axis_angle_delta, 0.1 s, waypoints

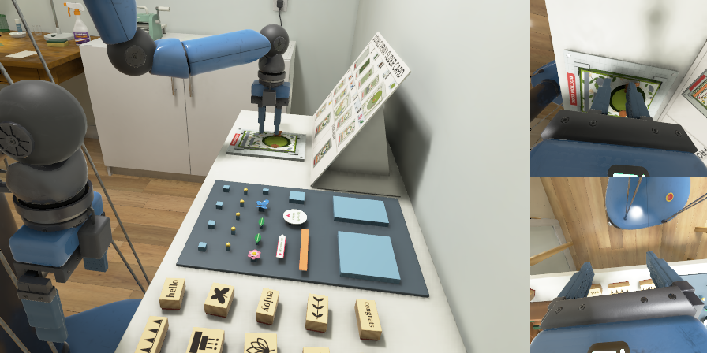R 230 -216 869, -8 0 -100, 0 100 0, 94. L 438 396 834, 0 0 -100, 100 -7 0, 29. Base. Camera 461 -508 1226, -3 86 -52, 100 6 4

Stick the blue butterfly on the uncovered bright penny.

right position: 0.0 0.0 0.0; rotation: 0.58 -0.81 0.08 0.7
left position: 0.1 -1.0 1.0; rotation: -0.21 0.40 0.89 0.2; gripper: 3.4
base: 0.0 0.0 0.0
